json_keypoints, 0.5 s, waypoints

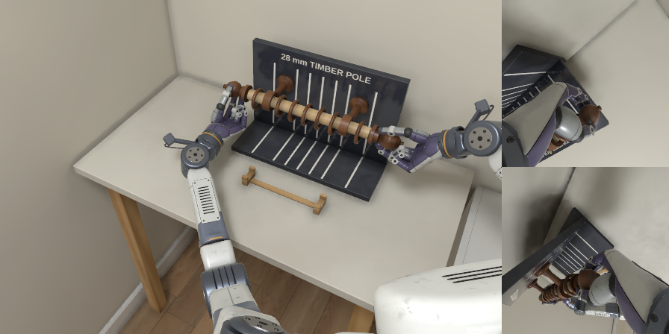R 682 151 181, 13 99 -1, 14 -2 -99, 22, tips 14 28 124, 23 65 125, 6 66 124, -10 43 56, -22 42 51. L 730 542 176, 69 -9 72, -71 10 69, 36, tips 14 -21 124, 24 -72 126, 6 -72 125, -10 -43 56, -22 -42 51. Base. Camera -138 130 866, 65 28 -71, 38 -93 -2
{"right": {"points": [665.6, 32.2, 181.4, 678.6, 151.6, 201.7, 684.6, 150.6, 159.8], "thumb": [14.4, 28.0, 124.1], "index": [23.5, 64.9, 124.7], "middle": [5.7, 65.9, 124.3], "ring": [-9.7, 42.9, 55.6], "little": [-21.8, 41.7, 50.6]}, "left": {"points": [647.2, 552.8, 89.4, 709.8, 544.7, 195.1, 749.5, 539.2, 156.6], "thumb": [14.5, -21.3, 124.5], "index": [24.0, -72.2, 125.6], "middle": [6.2, -71.7, 125.2], "ring": [-9.8, -42.6, 55.8], "little": [-22.0, -41.6, 50.6]}, "base": [0.0, 0.0, 0.000]}

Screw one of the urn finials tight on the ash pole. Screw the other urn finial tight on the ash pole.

{"right": {"points": [666.0, 32.6, 180.3, 671.3, 152.8, 202.9, 692.2, 150.3, 158.7], "thumb": [14.4, 25.0, 124.1], "index": [23.5, 67.9, 124.7], "middle": [5.7, 69.1, 125.2], "ring": [-9.8, 42.7, 55.6], "little": [-21.0, 40.4, 51.8]}, "left": {"points": [625.7, 556.5, 120.6, 715.3, 544.0, 205.5, 744.8, 539.1, 150.5], "thumb": [14.5, -18.3, 124.5], "index": [24.0, -76.2, 125.6], "middle": [6.2, -75.7, 125.2], "ring": [-9.9, -42.0, 56.0], "little": [-21.1, -40.2, 51.9]}}
